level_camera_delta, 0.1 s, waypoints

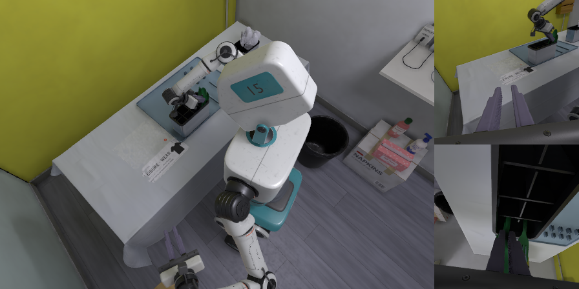R -95 1086 844, 46 73 51, -75 0 67, 7. L -173 943 151, -38 44 81, 91 0 43, 20. Base. Camera 1990, -1 88 47, 100 1 0

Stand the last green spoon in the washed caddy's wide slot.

R500515500498500502498 L500501499500500500500
